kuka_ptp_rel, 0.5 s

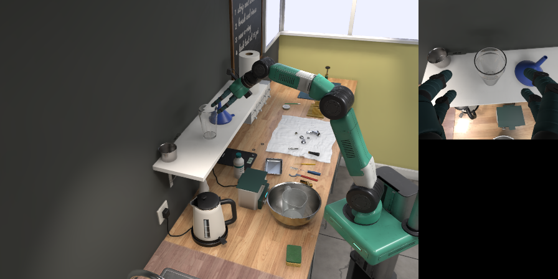R joints 58 18 64 8 53 80, 412 -519 641, 46 -55 -70, -77 -64 -1, 110, tips 18 -63 146, 18 63 147, -18 63 147, -18 -63 147. Torso joints 992. Camera 997 781 1390, -30 -78 -55, -91 40 -6

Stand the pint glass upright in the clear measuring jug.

PTP_REL {A1 -0.49, A2 6.56, A3 -11.46, A4 -1.09, A5 4.23, A6 1.16}
GRIP(110.0)
